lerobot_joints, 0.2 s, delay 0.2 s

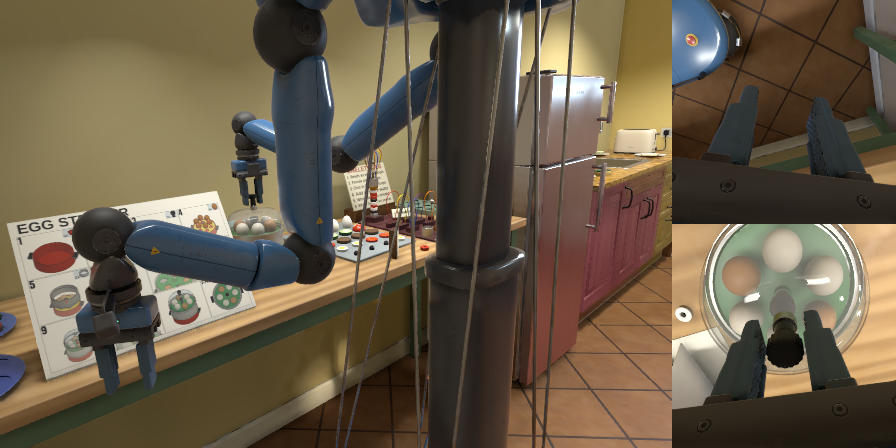R joints -24 46 66 0 -112 -149, 625 24 211, 0 0 -100, -12 -99 0, 33. L joints 82 -7 121 0 -114 -112, 121 514 82, 0 1 -100, 50 86 1, 41. Torso joints 787. Base. Camera -503 612 446, 75 -61 -25, -64 -77 -5
{"right_j1.pos": -23.8, "right_j2.pos": 46.4, "right_j3.pos": 65.9, "right_j4.pos": -0.1, "right_j5.pos": -112.5, "right_j6.pos": -149.1, "right_grip.pos": 35, "left_j1.pos": 82.4, "left_j2.pos": -6.6, "left_j3.pos": 121.1, "left_j4.pos": 0.2, "left_j5.pos": -114.1, "left_j6.pos": -112.4, "left_grip.pos": 44, "t1.pos": 787.5, "forward.pos": 0.0, "left.pos": 0.0, "turn_left.pos": 0.0}

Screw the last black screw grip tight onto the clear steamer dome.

{"right_j1.pos": -23.6, "right_j2.pos": 46.3, "right_j3.pos": 66.0, "right_j4.pos": 0.3, "right_j5.pos": -112.4, "right_j6.pos": -169.5, "right_grip.pos": 0, "left_j1.pos": 82.4, "left_j2.pos": -6.6, "left_j3.pos": 121.1, "left_j4.pos": 0.2, "left_j5.pos": -114.1, "left_j6.pos": -112.4, "left_grip.pos": 44, "t1.pos": 787.5, "forward.pos": 0.2, "left.pos": 0.1, "turn_left.pos": 0.0}
